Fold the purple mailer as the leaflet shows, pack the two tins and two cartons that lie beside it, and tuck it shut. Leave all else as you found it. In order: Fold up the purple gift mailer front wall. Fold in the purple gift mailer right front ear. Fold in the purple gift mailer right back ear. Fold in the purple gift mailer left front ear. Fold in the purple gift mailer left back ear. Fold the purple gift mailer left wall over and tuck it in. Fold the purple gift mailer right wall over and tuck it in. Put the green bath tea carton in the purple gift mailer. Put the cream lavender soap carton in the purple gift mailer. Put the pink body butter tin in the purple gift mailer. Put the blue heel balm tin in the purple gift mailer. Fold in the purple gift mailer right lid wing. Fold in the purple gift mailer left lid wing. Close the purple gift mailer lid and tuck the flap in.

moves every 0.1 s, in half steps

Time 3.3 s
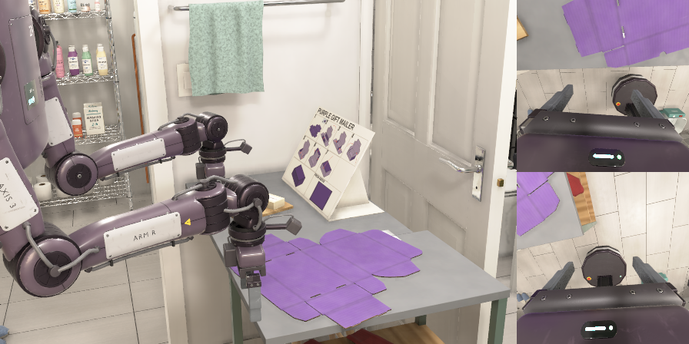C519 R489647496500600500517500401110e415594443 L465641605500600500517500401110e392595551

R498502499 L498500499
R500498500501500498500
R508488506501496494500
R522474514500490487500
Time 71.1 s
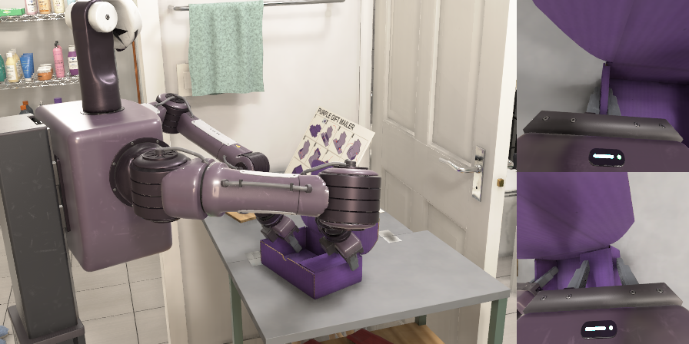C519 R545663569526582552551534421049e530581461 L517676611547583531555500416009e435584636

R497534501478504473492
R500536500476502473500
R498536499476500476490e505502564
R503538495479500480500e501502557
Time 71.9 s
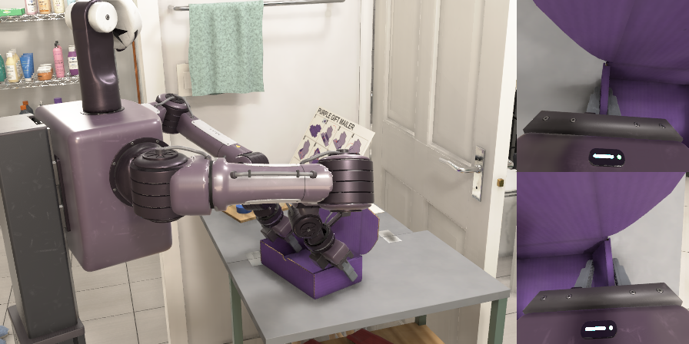C519 R546672568549582531554500416034e531582481 L517676611547583531555500416009e435584636

hold
hold
R501502498499500502497
R503504495499498502500
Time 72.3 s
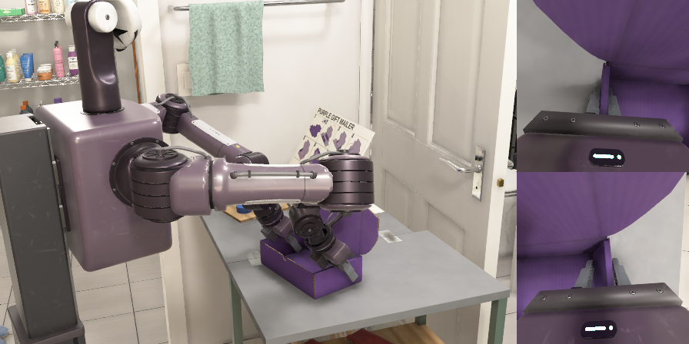C519 R546673567548582531554500416034e531582480 L517676611547583531555500416009e435584636

R505504491500496500500
R505504491
R505502491
hold
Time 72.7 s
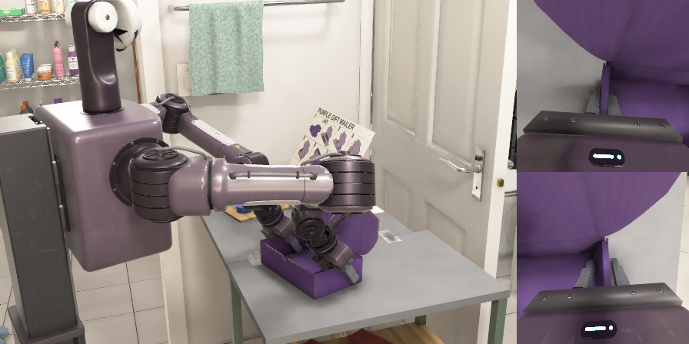C519 R546673566547582533556501417032e531582478 L517676611547583530554500416009e435584636

hold
R504502497498502499468
hold
hold
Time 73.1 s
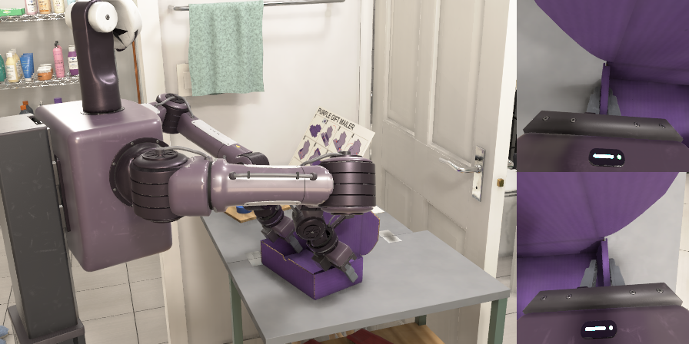C519 R547673566547582533555502417019e531582477 L517676611547583530554500416009e435584636

hold
hold
hold
hold
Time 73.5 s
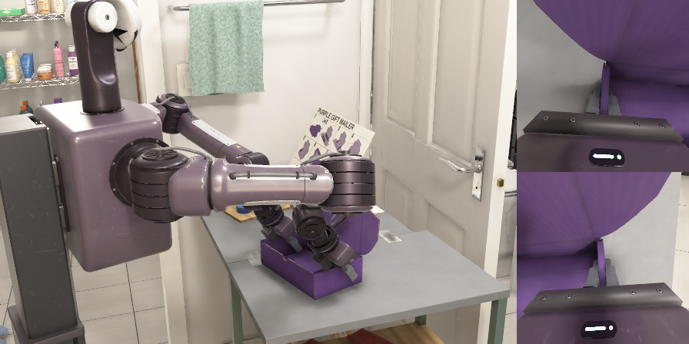C519 R547672565548582531554500416009e531582478 L517676611547583530555500416009e435584636

R497514505500498500497
R497520505
R497526505
R497532505
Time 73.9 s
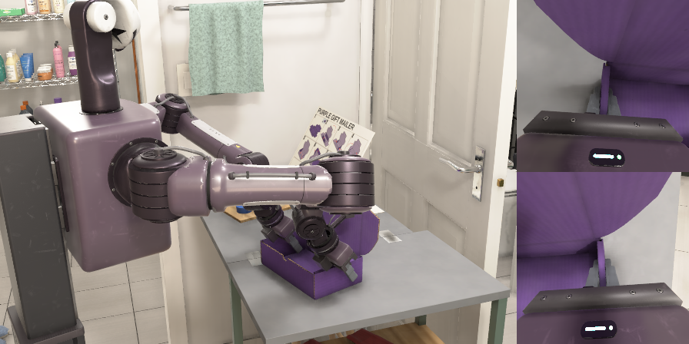C519 R547673565548582531554499416009e531582478 L517676611547583530555500416009e435584636

R495536504
R495538504502498501508
R495536504
hold
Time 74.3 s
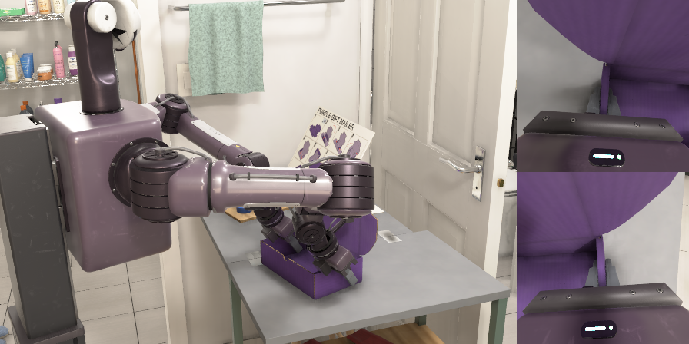C519 R547675565548582531554500416010e531583478 L517676611547583530555500416009e435584636

hold
R502504501500500500500 L502504501500500500500
hold
R501502503
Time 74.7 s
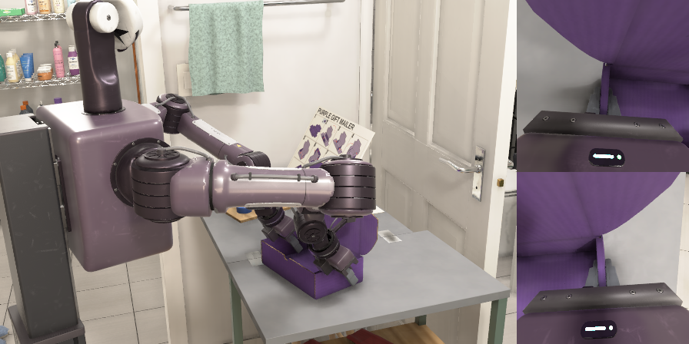C519 R548675565548583530554500416010e531583478 L518676611546583530554500416009e435584636

hold
L497504501
R498500499500500500500 L498500499500500500500
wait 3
R498502499500500500522 L498502499501500498522
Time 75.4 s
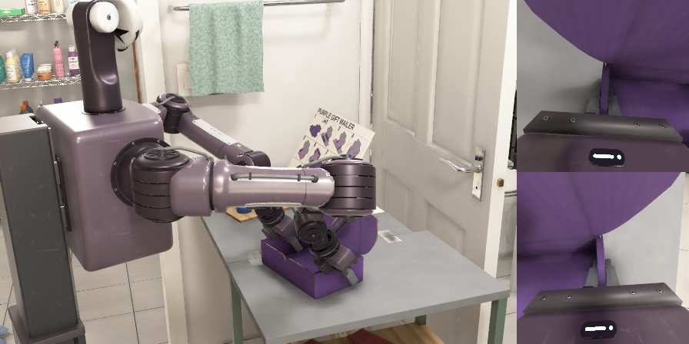C519 R547675565547583530554500416010e531583478 L518675611546584530554500416009e435584636

hold
L498502499500500500500
hold
hold
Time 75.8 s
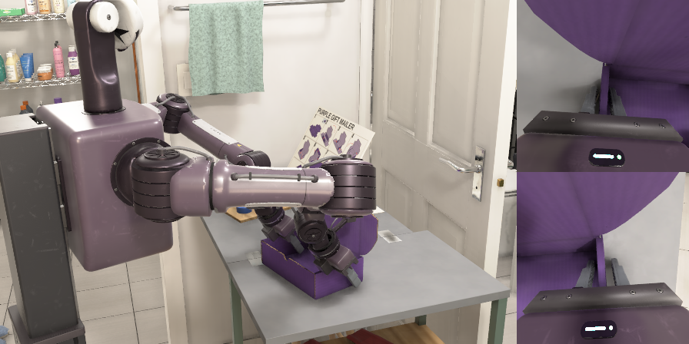C519 R547675565547583530554500416032e531583478 L517675611546584529554500416029e435584636

L500502500
R499498502500498500500 L500500500
R496484503496492503500 L497486501503504504500
R496462503488488510500 L497468501501510512500
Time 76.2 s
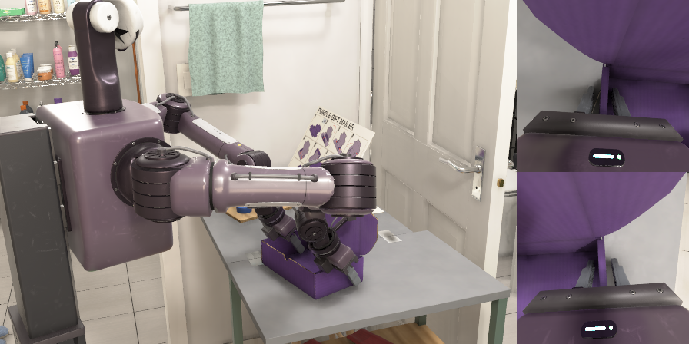C519 R547674565545584531557499418032e531582477 L517674611546584530553501415031e435583636

R495436502481484515500 L497444501497514519500
R495418502477482517500e499446520 L497428501494516524500e506454497
R488418501475480516500 L495426504492518528500e507452495
R478428504479476514500 L490432510493518526500e506456494
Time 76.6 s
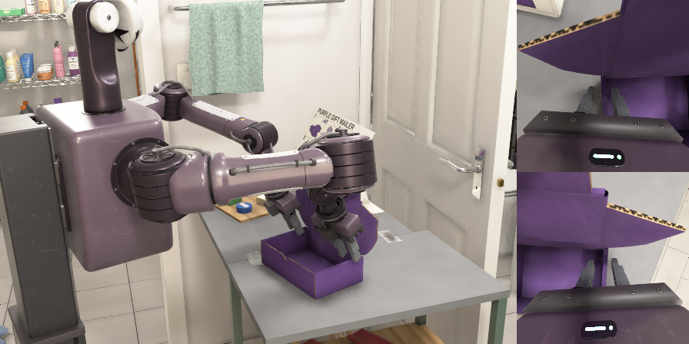C519 R546657566531592522568494427032e530571481 L517660612534592521542506409031e435575636

R463446510486472509500 L476452537496510516500
R450464512493466505500 L460474563498504508500
R442470515495464504500 L454490570
R438476515496464503500 L457498563
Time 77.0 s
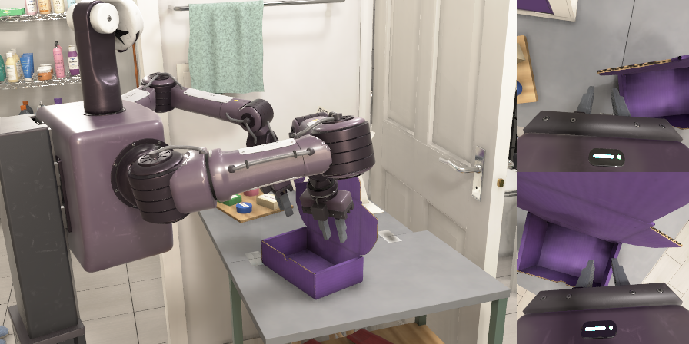C519 R536648568521595521584493446032e530566482 L510652624527595517536507407031e426571641

R441476514498464504500 L476502537
R441476514498464504500 L492502511
R441476514498464504500
R443478513498466504500e494480515
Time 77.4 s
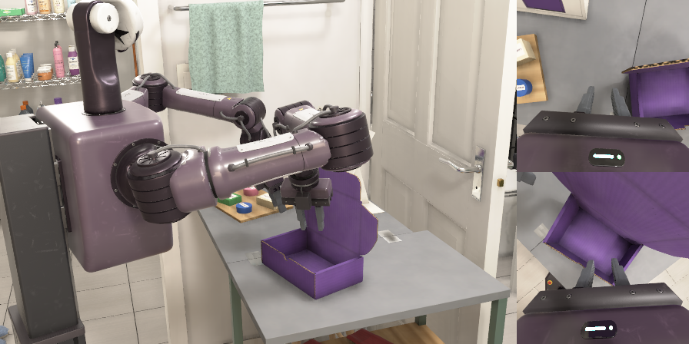C519 R523642572513596524596495472032e529564484 L507652629527595517536507407031e421571642

R464486508499478502500
hold
hold
hold
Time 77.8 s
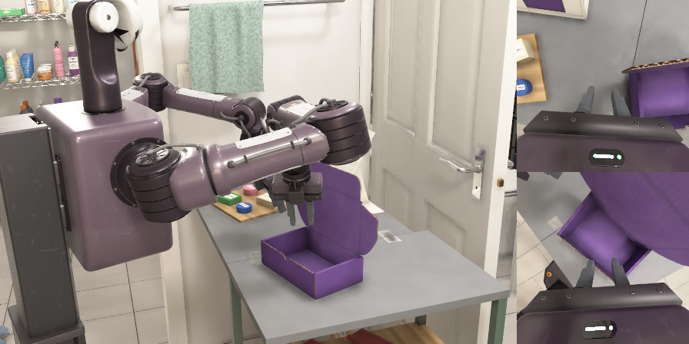C519 R519640573510596525598495481032e528561485 L507652629527595517536507407031e421571642

hold
hold
R496502498 L496500498
L496500498
R496500498 L496500498
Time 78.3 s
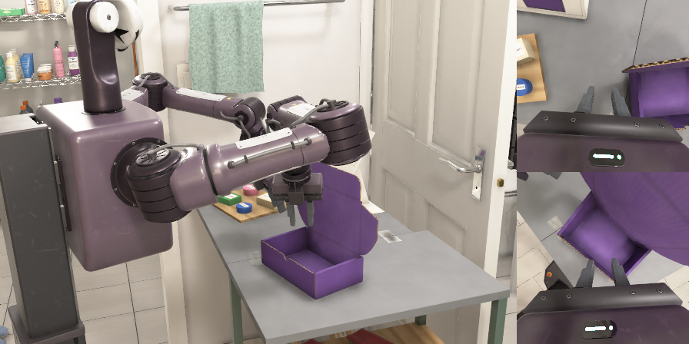C519 R518640573509596525598495481032e528562485 L507652629527595517536507407031e421571642

hold
L498500499
hold
R499498497 L498498499
R499488497e499488502 L498488499e501482498
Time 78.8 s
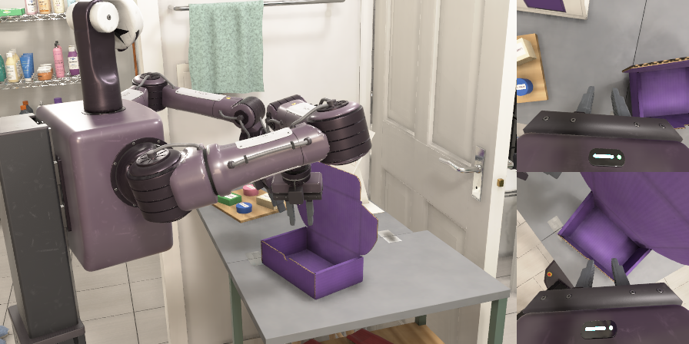C519 R518639573509596525598495481032e528561485 L506652629527595517537507407031e421571642

R498474499e501472503 L498472499e503466499
R498460499e501460503 L499458497e503458499
R498450499e499454502 L499450497e500454500
R499450497e499454502 L498450499e500456500
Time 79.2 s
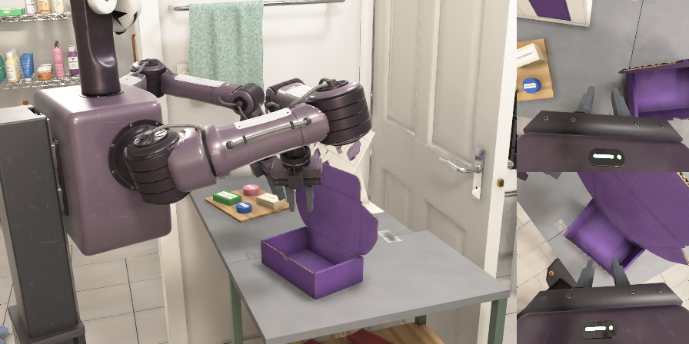C519 R518629573510596525598495481032e528553485 L506641628527595517536507407031e421562642

R499454497e499456502 L498456499e500458500
R498458499e499458502 L498460499e503458499
R498464499e501462503 L498462499e503460499
R498466499e501462503 L498464499e503460499
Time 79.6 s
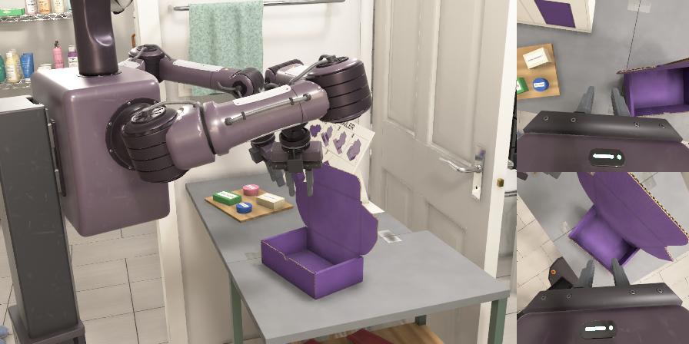C519 R518620573509596525598495481032e528544485 L506632629527595517536507407031e421552642

R499472497e501464503 L498472499e503462499
R499486497 L499486497
L499496497
hold
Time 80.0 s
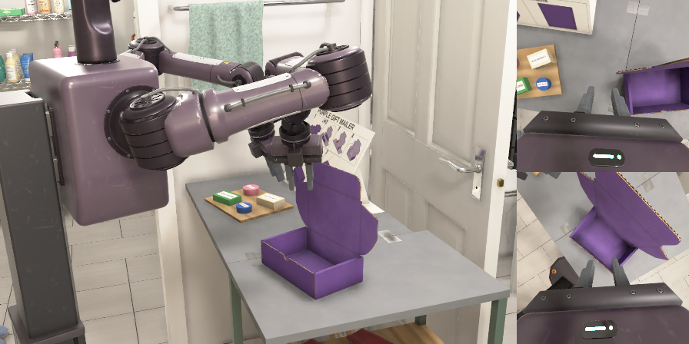C519 R518617573509596525598495481032e528539485 L506629629527595517536507407031e421547642

R498498499
hold
hold
B502505504
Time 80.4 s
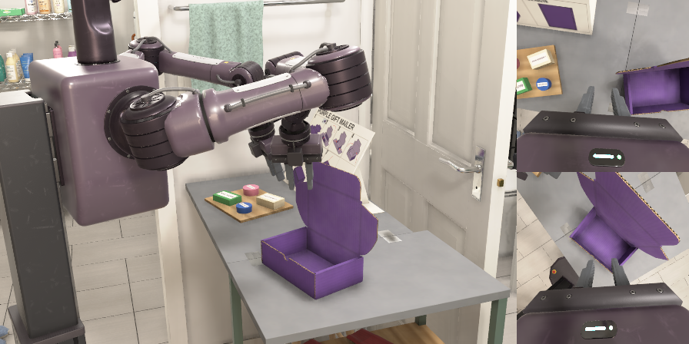C519 R518617573509596525598495481032e528539485 L506629629527595518537507407031e421547642

B507516511
B513529520
B517540527
B520547532
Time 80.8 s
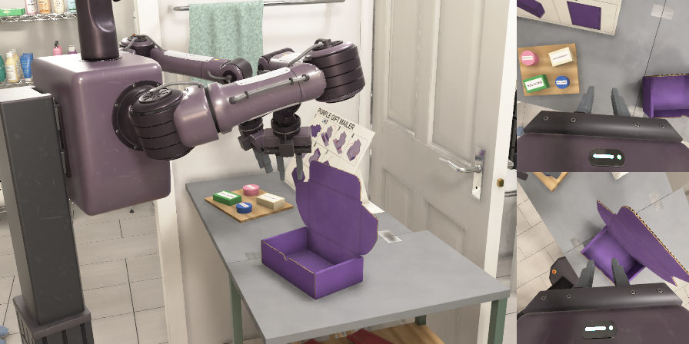C519 R512617595508596526599495488032e528539504 L496629650526595519543507410031e412547655

B521550534
B520548532
B517542528
B514532522
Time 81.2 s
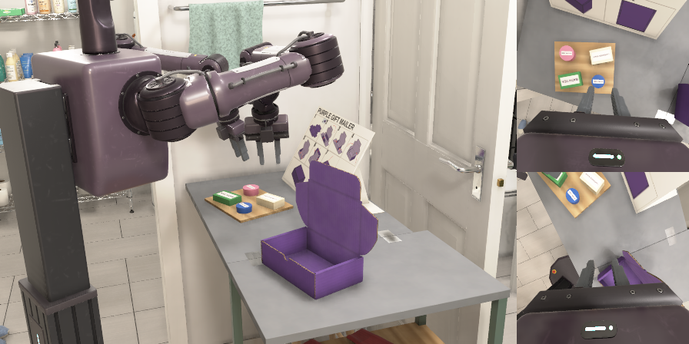C519 R500617626505596526600495497032e524539538 L479629679524595521551506414031e394547677

B509519514
B504508506
B505509507
B511520516
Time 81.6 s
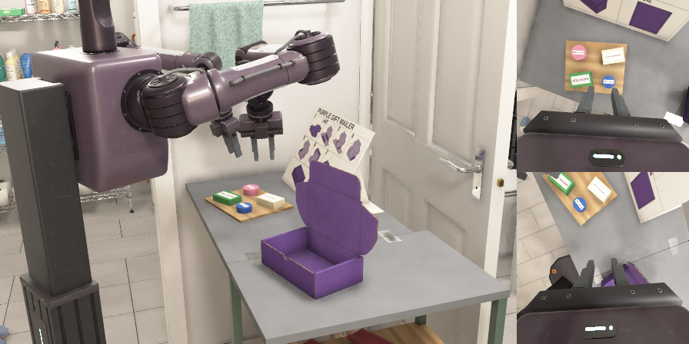C519 R497617633504596527600495500032e523539549 L474628685523595523553507416031e388547683

B519534526
B524545533
B527549536
B526548535
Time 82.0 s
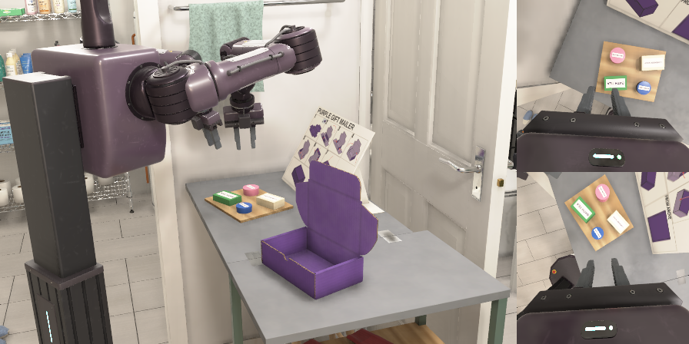C519 R482617667502596526599495511032e518539580 L454630717521595524562506422031e371547701

B523542531
B517533525
B511520516
hold
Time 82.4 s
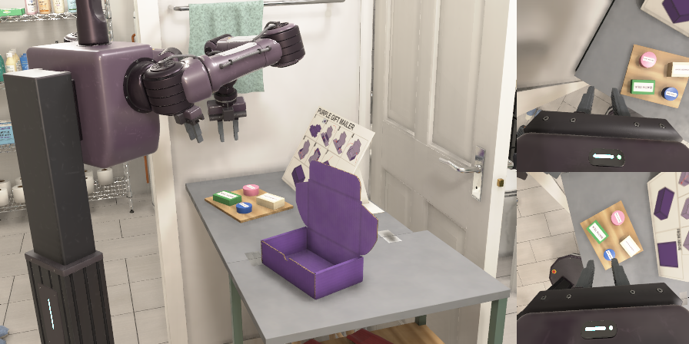C519 R470617685501596526598495517032e511539605 L439629733520595525567506426031e355547715

hold
hold
hold
hold
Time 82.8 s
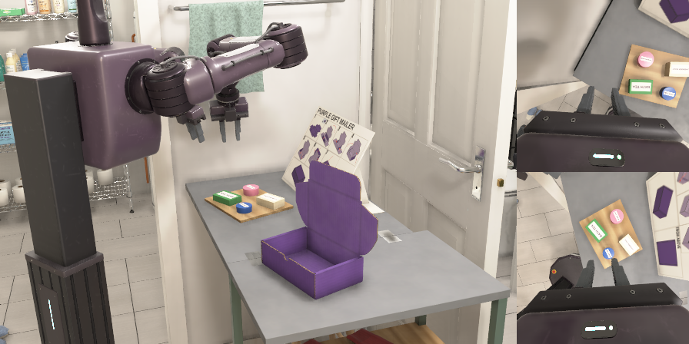C519 R472617683500596527598495517032e512539605 L441629731519595526567507426031e356547714

hold
hold
hold
hold
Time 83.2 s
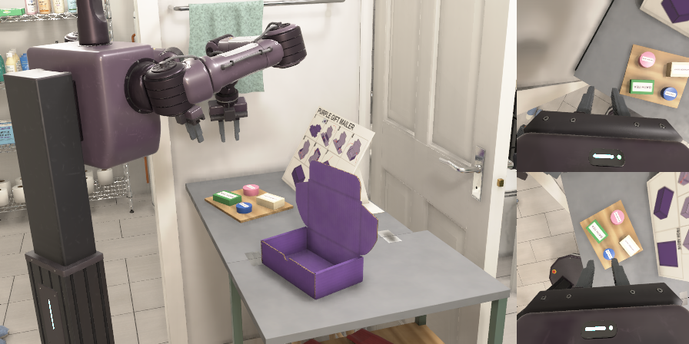C519 R471617684500596527598495517032e511539605 L440629732519595526567507426031e356547715

hold
R495538518499486502540
R490574536497470501500
R488588544497464501500
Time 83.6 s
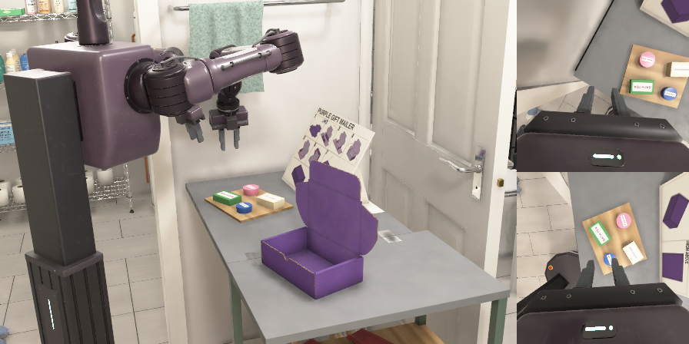C519 R470627690496597525595496531032e510543609 L440629732519595526567507426031e356547715

R485586544497464501500
R487586541497466501500e470534548
R487584541499466502500e466534547
R487582541499466502500e461540547
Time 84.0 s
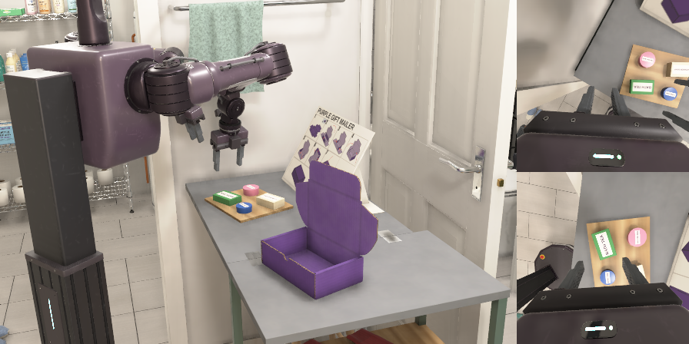C519 R467646699488597520584498555072e504551620 L440629732519595526567507426031e356547715

R488580539497466501500e450540551
R491568534497472501500
R493552526499478502500
R496530512
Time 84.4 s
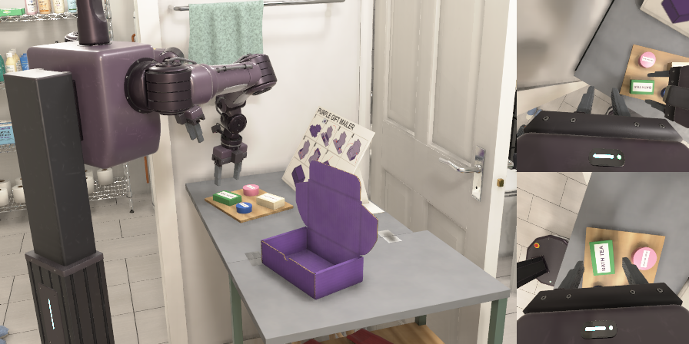C519 R465659707484598515571501570072e494559630 L440629732519595526567507426031e356547715

hold
R502500496503500499500
hold
hold
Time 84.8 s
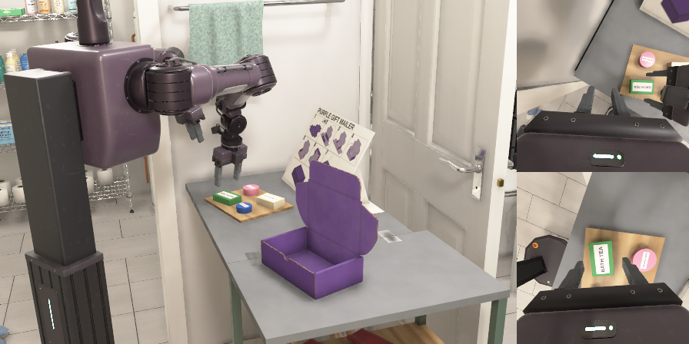C519 R465659707484597516571500570072e493560630 L440629732519595526567507426031e356547715

hold
hold
hold
R502502496
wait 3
R500526496500498500500
R498550495
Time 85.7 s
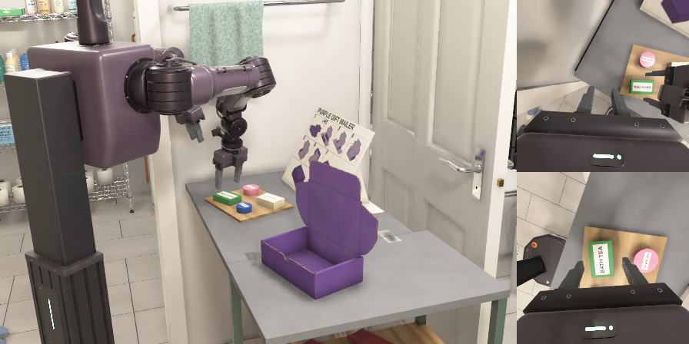C519 R465664706484597516570500571072e493561630 L440629732519595526567507426031e356547715

R498554495
R500544496
R499536497
R499530497500500500460
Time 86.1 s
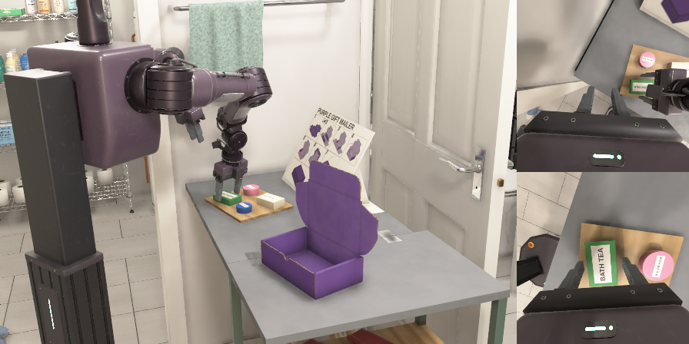C519 R465673706484597516570500571072e490568631 L440629732519595526567507426031e356547715

R501518498500500500460
R501508498500500500460
hold
hold
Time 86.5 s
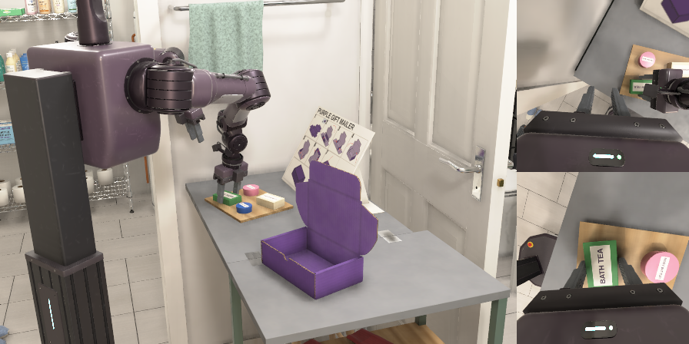C519 R465674706484597515570500571055e489569632 L440629732519595526567507426031e356547715

R501500498500500500460
R501500498500500500490
R499500497500500500490
R499500497502500501490
hold
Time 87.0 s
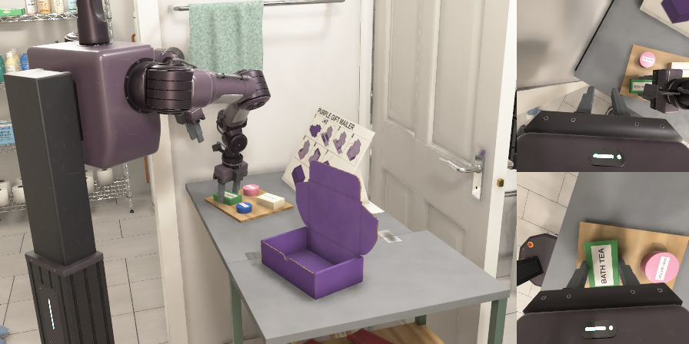C519 R465674706484597516570500571053e489569631 L440629732519595526567507426031e356547715

R502500496500500500500
hold
hold
hold
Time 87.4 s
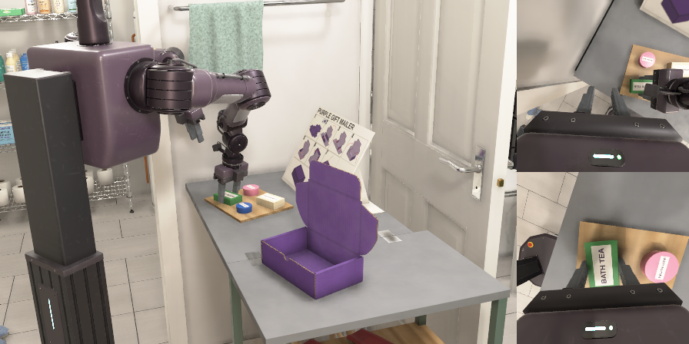C519 R465674706484597516570500571053e489569631 L440629732519595526567507426031e356547715

R499486497
R501468494
R506450476e534460479
R512444452e551452468
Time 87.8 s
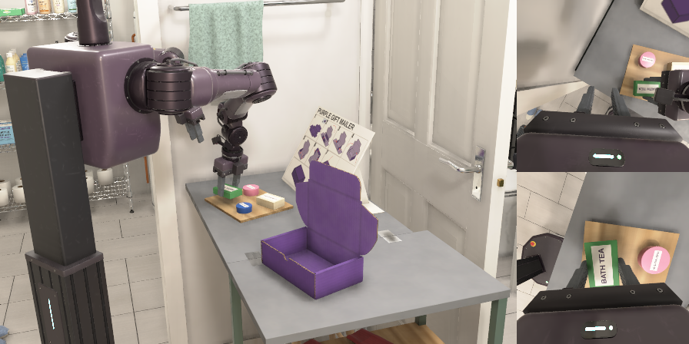C519 R466666703484597516570500571053e493565629 L440629732519595526567507426031e356547715

R521454427e564460448
R525472407e568470432
R525486398
R525494398499502502500
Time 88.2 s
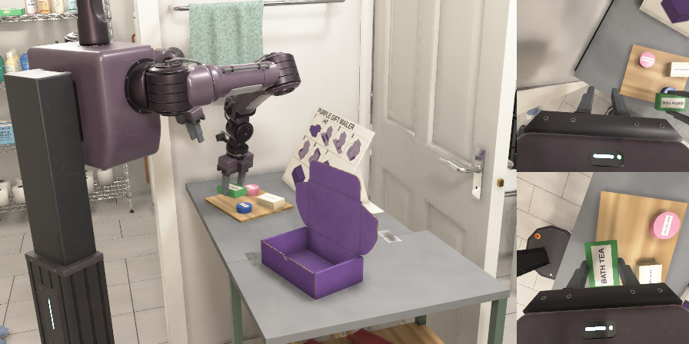C519 R471660683484597516571500571053e508557615 L440629732519595526567507426031e356547715

R523502397
R524504395501502503500
R522504394501504503500e536490411 Le500498500
R518502394500506500500
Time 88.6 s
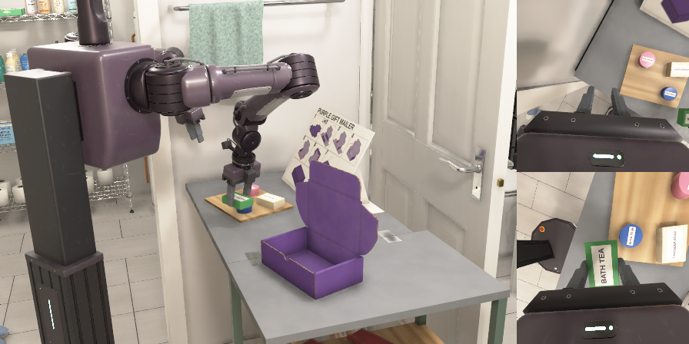C519 R476660660483597517573500569053e518556595 L440629732519595526567507426031e356547715

R516490398500506500500
R518480398499506502500
R528476401499506502500
R536480403500506500500e498504376
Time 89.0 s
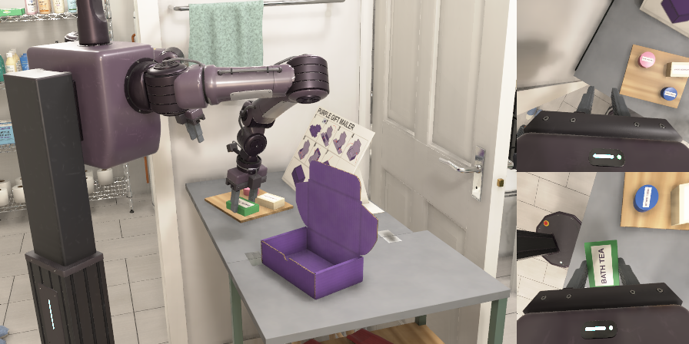C519 R481656638484597518576501565053e522554570 L440629732519595526567507426031e356547715

R544484405500506500500e485510370
R550488406498506499500e473508372
R552492410498506499500e460514375
R556494412500506500500
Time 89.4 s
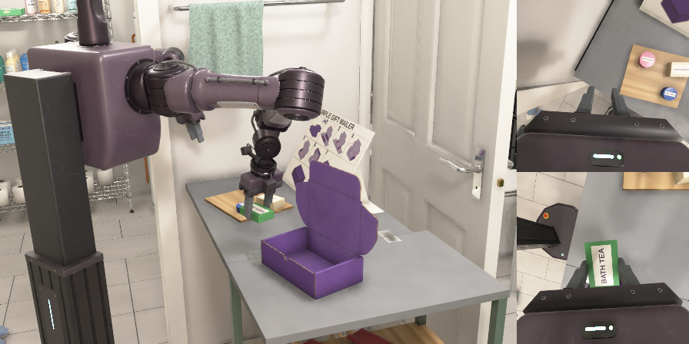C519 R492653618485597519579500561053e516556541 L440629732519595526567507426031e356547715

R559496411498506499500
R561498410498506499500
R560500412498506499500
R562500413498506499500
